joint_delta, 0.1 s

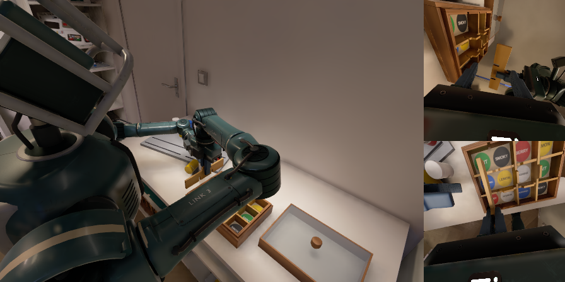R joints 100 -3 -97 83 -79 85 -110, 398 103 1009, 0 -1 -100, 26 -97 1, 6. L joints 27 57 -32 96 136 -67 7, 436 184 997, 3 -97 -22, 0 -22 98, 70. Torso joints 418. Base. Camera 127 -414 1500, 42 74 -53, 88 -48 2

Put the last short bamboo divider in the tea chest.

R500500500500500500500494 L573497463475450416528500 B500500500
